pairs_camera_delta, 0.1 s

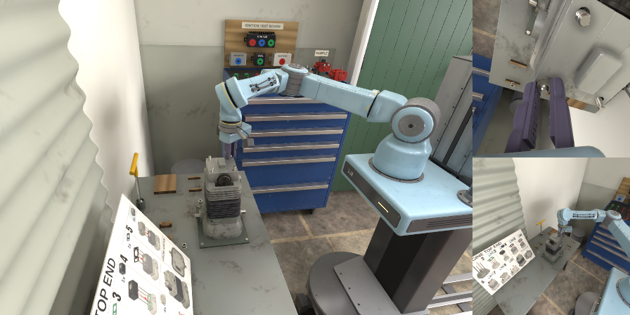R -22 -8 875, -5 86 51, -68 35 -65, 12. Camera 691, 5 -86 -51

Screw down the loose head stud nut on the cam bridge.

position x=+0 y=-1 z=+1 rotation rx=-1.3 ry=+22.9 rz=+13.6 grip=-12
